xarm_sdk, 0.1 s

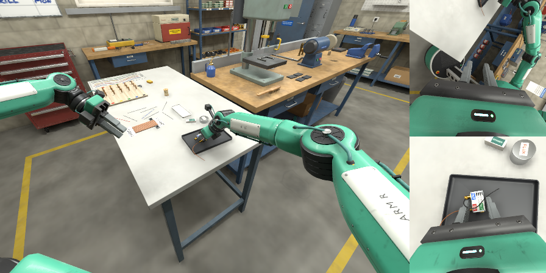R 775 197 26, 31 54 -78, 87 -49 1, 40. L 510 415 212, 0 -76 -65, 2 -65 76, 27. Camera 139 25 563, 75 19 -63, 25 -97 0
right.set_servo_cartesian([775.2, 197.1, 26.1, 179.3, -38.5, 60.8])
right.set_gripper_position(305)
left.set_servo_cartesian([510.0, 415.1, 212.0, 130.6, 0.9, 0.5])
left.set_gripper_position(210)

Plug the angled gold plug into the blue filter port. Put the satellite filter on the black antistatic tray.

right.set_servo_cartesian([774.3, 196.0, 29.6, 179.3, -38.6, 60.8])
left.set_servo_cartesian([509.9, 415.2, 211.9, 130.6, 1.0, 0.5])
